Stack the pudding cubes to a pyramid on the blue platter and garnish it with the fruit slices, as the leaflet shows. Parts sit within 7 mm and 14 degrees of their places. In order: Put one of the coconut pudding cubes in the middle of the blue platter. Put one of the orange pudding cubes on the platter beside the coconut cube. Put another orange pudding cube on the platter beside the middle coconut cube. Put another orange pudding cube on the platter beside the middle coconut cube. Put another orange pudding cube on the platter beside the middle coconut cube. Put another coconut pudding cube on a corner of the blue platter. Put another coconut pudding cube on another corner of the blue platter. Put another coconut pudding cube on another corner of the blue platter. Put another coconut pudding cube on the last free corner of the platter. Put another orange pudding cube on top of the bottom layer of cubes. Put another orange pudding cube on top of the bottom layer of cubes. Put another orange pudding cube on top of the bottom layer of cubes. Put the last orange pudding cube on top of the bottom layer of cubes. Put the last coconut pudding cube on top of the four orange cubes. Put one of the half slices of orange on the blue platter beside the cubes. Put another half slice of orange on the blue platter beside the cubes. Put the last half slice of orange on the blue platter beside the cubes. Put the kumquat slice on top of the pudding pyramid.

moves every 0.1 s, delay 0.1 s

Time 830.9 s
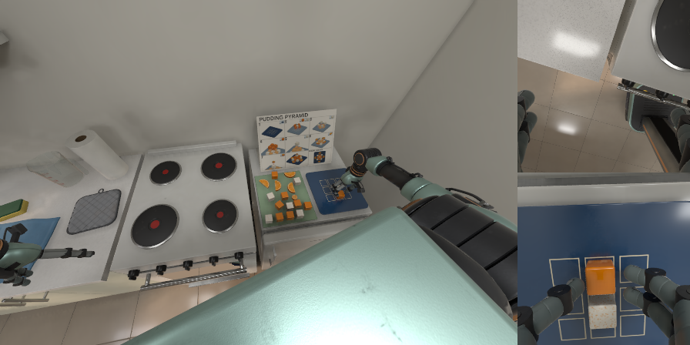C554 R601678358497600495402496481038t500472646i512528647m488527646e619591289 L362634272500600500591500541126t500575645i512426647m488426647e380589196 E476554

R449490489501492500500
R441494488501490500500
R435496488502488500500
R435498488502487500500
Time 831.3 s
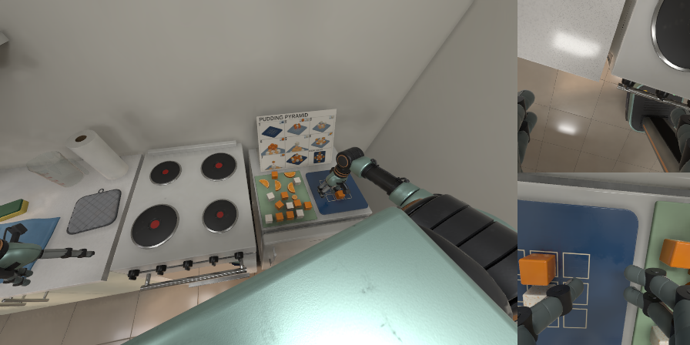C554 R578675354498600496406497467038t500472646i512528647m488527646e613601285 L362634272500600500591500541126t500575645i512426647m488426647e381589196 E476554

R437499487502487500500
R435499487501487500500
R437499487501488499500
R436499488502489499500
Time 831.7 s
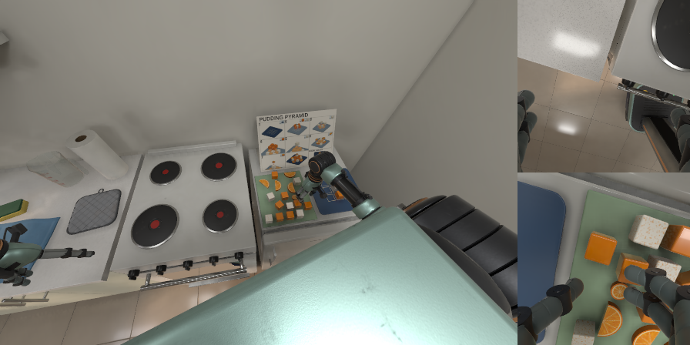C554 R552675349499600498413498450039t500472646i512528647m488527646e590619280 L362634272500600500591500541126t500575645i512426647m488426647e381589196 E476554

R440501488502490499500
R448503490501491500500
R464506492500494500500
R480507495500496500500
